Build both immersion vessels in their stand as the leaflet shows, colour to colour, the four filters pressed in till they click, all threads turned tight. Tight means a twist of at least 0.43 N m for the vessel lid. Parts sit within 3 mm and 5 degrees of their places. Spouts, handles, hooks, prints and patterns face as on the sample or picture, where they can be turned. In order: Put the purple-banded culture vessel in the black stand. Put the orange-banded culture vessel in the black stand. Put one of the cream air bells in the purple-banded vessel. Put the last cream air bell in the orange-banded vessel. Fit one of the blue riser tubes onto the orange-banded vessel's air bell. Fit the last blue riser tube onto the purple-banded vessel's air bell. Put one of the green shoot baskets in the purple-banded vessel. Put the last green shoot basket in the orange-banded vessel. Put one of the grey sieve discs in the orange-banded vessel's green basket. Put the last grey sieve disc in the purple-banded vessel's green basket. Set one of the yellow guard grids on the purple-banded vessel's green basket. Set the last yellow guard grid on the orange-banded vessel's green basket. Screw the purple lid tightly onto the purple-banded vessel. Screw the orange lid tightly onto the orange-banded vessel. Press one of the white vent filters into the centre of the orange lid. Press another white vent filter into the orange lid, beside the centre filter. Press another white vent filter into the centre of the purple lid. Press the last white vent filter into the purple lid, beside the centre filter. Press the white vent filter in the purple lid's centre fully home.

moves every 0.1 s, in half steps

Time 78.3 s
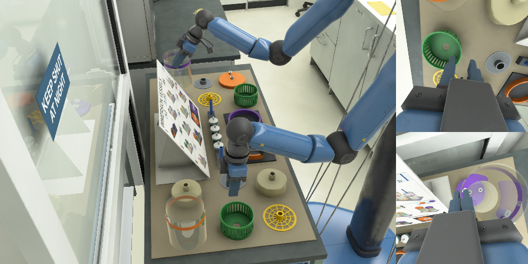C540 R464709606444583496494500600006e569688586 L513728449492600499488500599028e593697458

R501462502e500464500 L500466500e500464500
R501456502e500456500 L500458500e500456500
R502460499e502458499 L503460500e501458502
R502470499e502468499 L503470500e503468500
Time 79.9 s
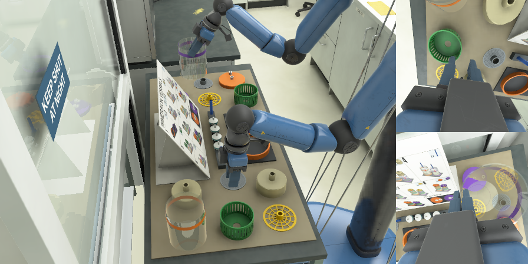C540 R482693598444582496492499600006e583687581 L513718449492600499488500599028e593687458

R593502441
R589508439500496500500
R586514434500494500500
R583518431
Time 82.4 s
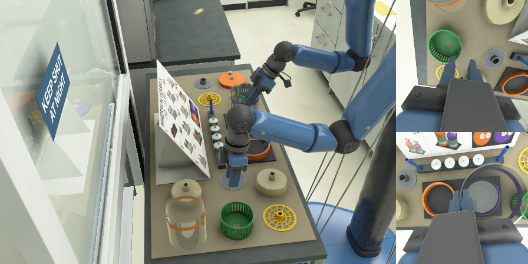C540 R534720549445582489481501598006e641693576 L513718449491600499488500599028e593687458

R501518502
R501518502
R500514500
R500508500
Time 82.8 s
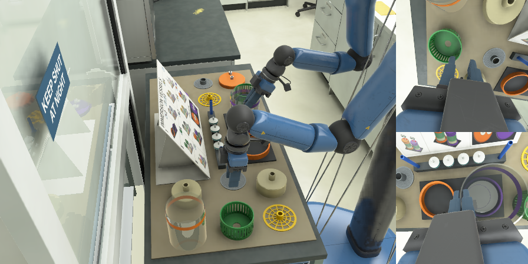C540 R534724549444582489481501598006e642692576 L513718449491600499488500599028e593687458

R502504499
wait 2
R501500502
hold
R500500500500500500515
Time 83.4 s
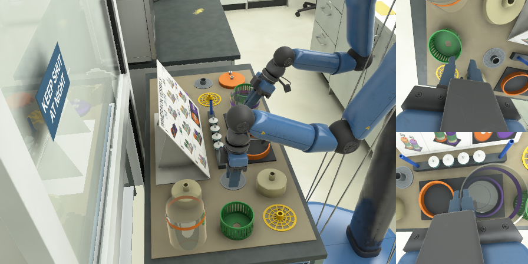C540 R534724549444582489481501598006e642692576 L513718449491600499488500599028e593687458

hold
hold
hold
R500498500 L497498500
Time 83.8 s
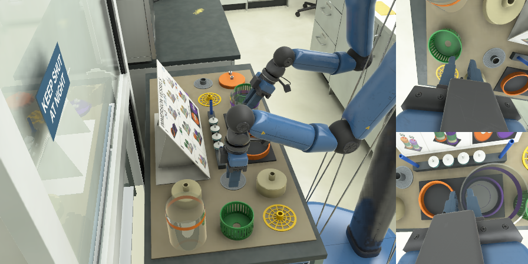C540 R534725549445582489481501598021e642692576 L513718449491600499488500599028e593687458

R501486502 L488496497
R501470502 L472494494
R498458501 L446488490500498503500
R492452506 L422480486499496506500
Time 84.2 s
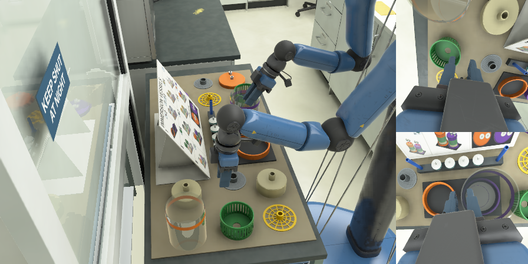C540 R534717550444582489481501598021e641693576 L504716447490599498487500599028e587684458

R475458530502496496500 L407484482499494506500
R457468555503492495510 L398494481499494506500
R444478571503492495500 L401506482499494506500
R437488581504490492500 L412514483499494506500
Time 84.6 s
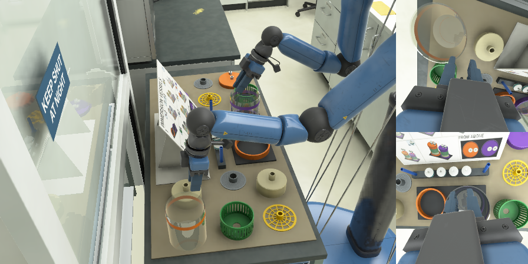C540 R524711562448585487476500597027e629695571 L483716443487599498482500598028e570672455

R435496585504490492500 L437512489
R435502585505492493500 L462504494
R438506583505490493500 L483500498
R439512584503490495500
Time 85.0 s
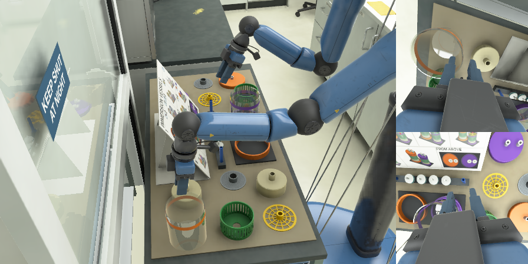C540 R509712581454588485467499595031e609694573 L475717442486599497482500598028e563664454

R439518584503492495500
R440524581505490493500
R443532573505490493500
R450538563503492495500
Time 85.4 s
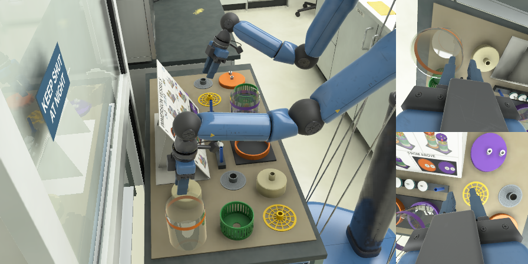C540 R497718599460590484460499592031e593690580 L475717442485599497482500598028e563664454

R467534542502494496500
R485526520503496498500
R497514505
L502498499
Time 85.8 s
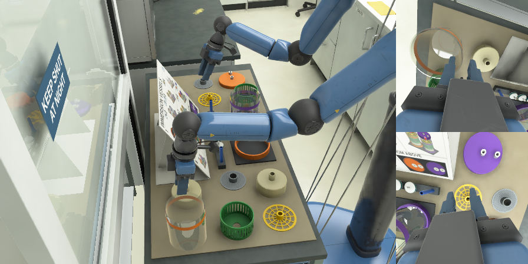C540 R493723603462591484458498591031e588688584 L475717442486599497482500598028e563664454

hold
hold
hold
hold
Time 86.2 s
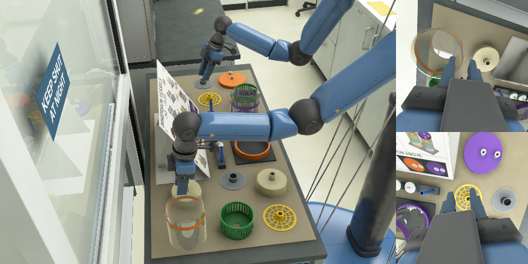C540 R493723603462591484458498591031e588688583 L475717442485599497482500598028e563664454

R500500500
R500502500
hold
hold
hold
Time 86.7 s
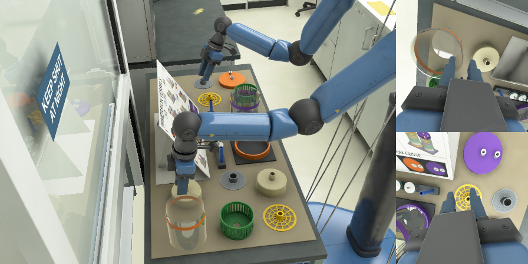C540 R493723603462591484458498591031e588688583 L475717442485599497482500598028e563664454

L500512503
L500524503
L501530502
R500498500 L500530500
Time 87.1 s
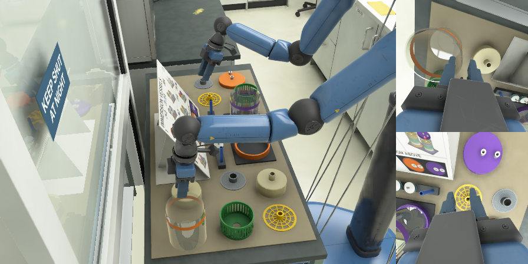C540 R493724603462591484458498591031e588688583 L475721442486599497482500598028e563664454

L500524500
L500516500
L502512499
L503506500
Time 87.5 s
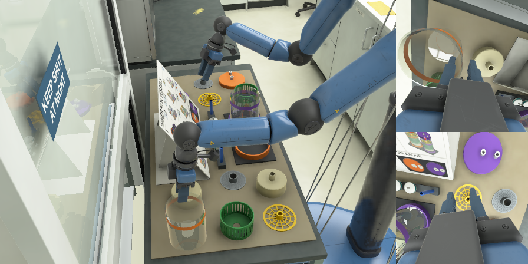C540 R493723603462591484458498591031e588688583 L475726442486599497482500598028e563664454

L501502502
hold
hold
L500500500500498500472
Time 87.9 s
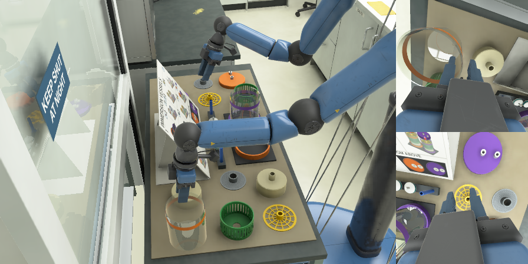C540 R493723603462591484458498591031e588688583 L475726443485599497482500598028e563664454

hold
hold
hold
hold
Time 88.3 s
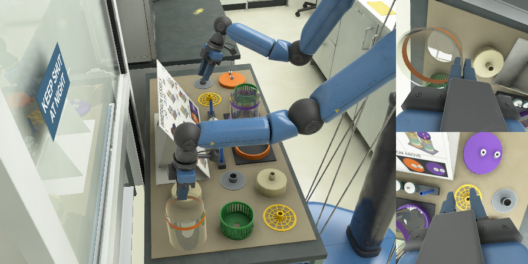C540 R493723603462591484458498591031e588688583 L475726443486599497481500598004e563664454

hold
L502496499
L502486499
L501470502
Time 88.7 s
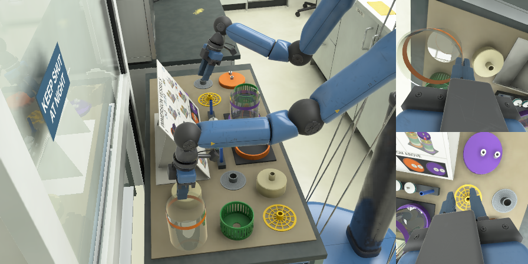C540 R493723603462591484458498591031e588688583 L475725442486599497481500598004e563664454

L506446508498504501500
L515426519500506503500
L529422536499510506500
L544428555498514507500
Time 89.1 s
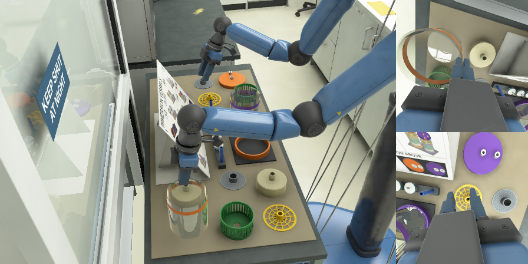C540 R493723603462591484458498591031e588688583 L478711447483599498485499599004e567668456

L554440567499516508500
L559452573499518508500
L562464578499516508500
L564472580499516508500
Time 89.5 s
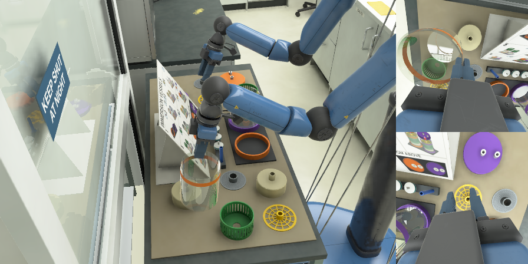C540 R493723603462591484458498591031e588688583 L491700462476597500497500600004e577678463

L565478581501516507500
L563482583502516509500
L565486584502516509500
L566490583501516507500
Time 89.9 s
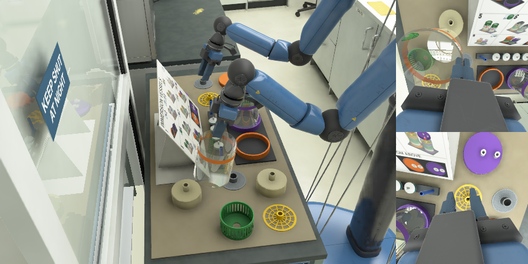C540 R493723603462591484458498591031e588688583 L505696480470595504509499600004e589685469

L566494583502516506500
L566496586504516505500
L564498587504516505500
L563502585504516505500
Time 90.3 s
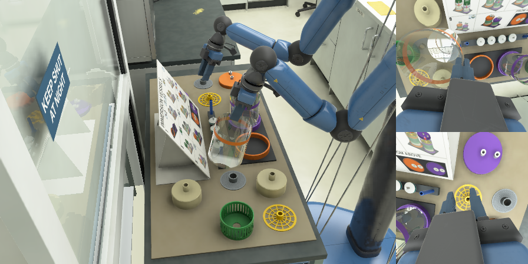C540 R493723603462591484458498591031e588688583 L520696498466594510521498598004e600689473

L565508584502516503500
L563512585503516500500
L561518587500518497500
L559524586499518496500
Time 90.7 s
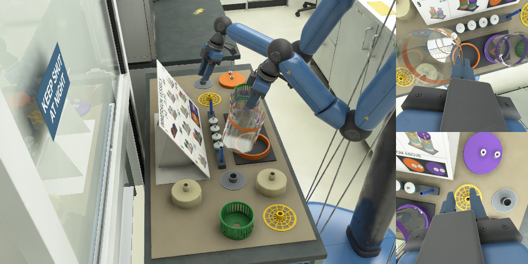C540 R493723603462591484458498591031e588688583 L534698517468593515533496594004e608691476

L553536583495518491500
L545548576492518486500
L529556562489516483500
L515558544486514483500
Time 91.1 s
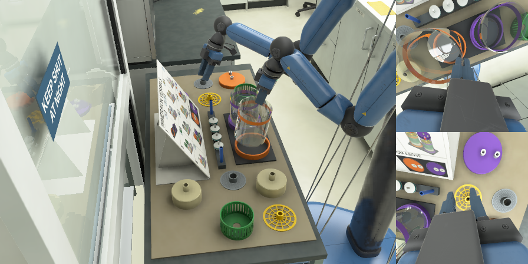C540 R493723603462591484458498591031e588688583 L544709534479597513545498589004e610691481

L504544525489508486500
L500528510493504491500
L498512501
hold
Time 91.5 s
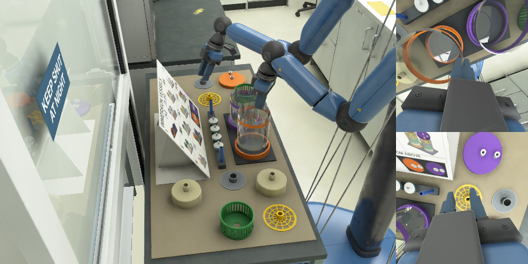C540 R493724603462591484458498591031e588688583 L544716537487599508549500587004e607689484

hold
hold
L500502497
L499506496499500498500
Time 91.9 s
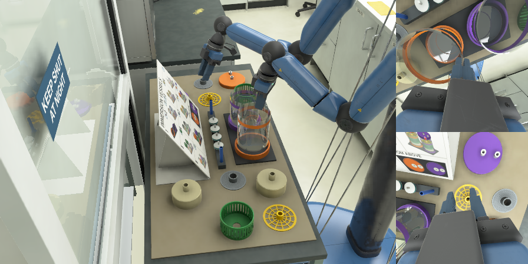C540 R493723603462591484458498591031e588688583 L544716537487599508549500587004e607690484

L498508497
L499508498
L502510499
L503512500
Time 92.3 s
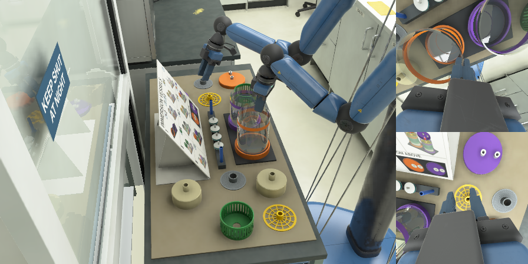C540 R493723603462591484458498591031e588688583 L544719536488599508549499587004e608690483

L501514502
L500516500
L500516500
L500514500
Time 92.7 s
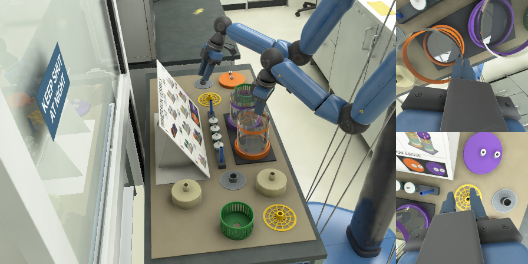C540 R493723603462591484458498591031e588688583 L544723537487599508549499587004e609690482

L502510499
L502506499
hold
hold
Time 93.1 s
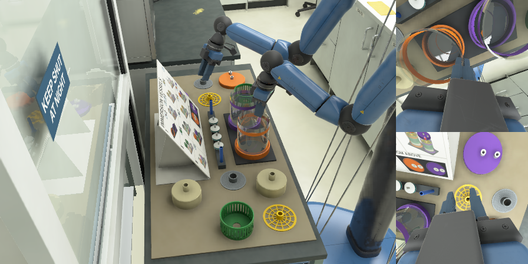C540 R493723603462591484458498591031e588688583 L544724537487599508549499587004e609690482

L500500500500500500518
hold
hold
hold
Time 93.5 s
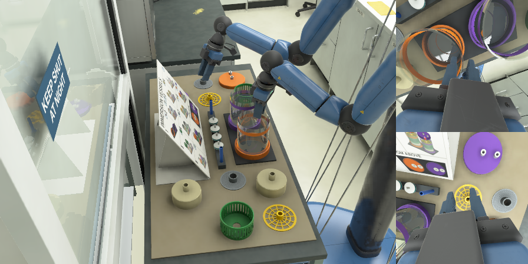C540 R493723603462591484458498591031e588688583 L544724537487599508549499587022e609690482

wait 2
L500498500
L500486500
L500472500
L500460497
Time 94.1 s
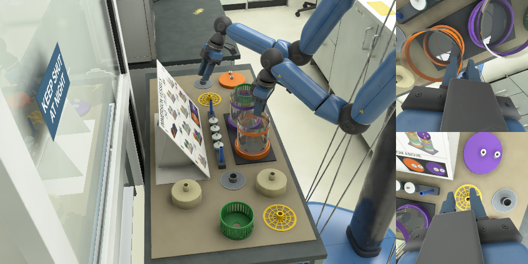C540 R493723603462591484458498591031e588688583 L544721537487599508549499587022e608690483

L497454492500498500500
L486462473501494502500
L473474447502492503522
L460484424501488502500
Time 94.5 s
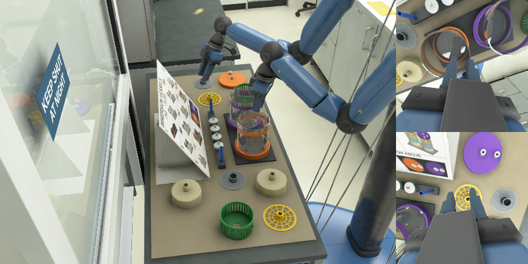C540 R493723603462591484458498591031e588688583 L541713531486599509546499589022e606690482

L450490412500484500500
L443494410500484500500
L437498412499484498500
L434504414499484498500
